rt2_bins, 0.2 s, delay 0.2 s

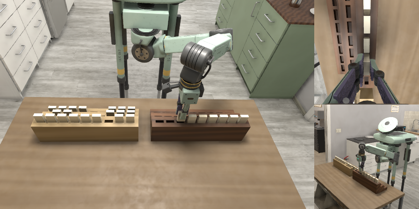R 643 136 152, 0 0 -100, 100 0 0, 11. Base. Camera 1135 -19 742, -67 8 -74, 4 100 7

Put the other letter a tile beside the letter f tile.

0 128 128 124 128 128 128 254 128 128 128
